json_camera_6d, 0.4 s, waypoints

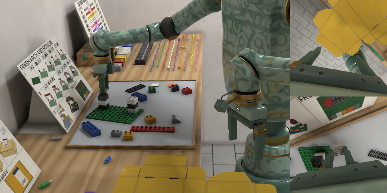R -167 -27 1884, 4 93 37, 25 -37 89, 31. L 256 124 1172, 5 93 37, -35 -33 88, 110. Base. Camera 736, -6 -93 -37
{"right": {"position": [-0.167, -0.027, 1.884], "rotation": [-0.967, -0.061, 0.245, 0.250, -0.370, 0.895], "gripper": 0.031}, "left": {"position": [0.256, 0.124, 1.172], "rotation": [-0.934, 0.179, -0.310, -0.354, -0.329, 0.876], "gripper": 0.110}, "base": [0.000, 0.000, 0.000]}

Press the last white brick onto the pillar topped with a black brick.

{"right": {"position": [-0.167, -0.053, 1.808], "rotation": [-0.927, -0.100, 0.362, 0.373, -0.359, 0.856], "gripper": 0.000}, "left": {"position": [0.256, 0.124, 1.172], "rotation": [-0.934, 0.179, -0.310, -0.354, -0.329, 0.876], "gripper": 0.110}, "base": [0.000, 0.000, 0.000]}
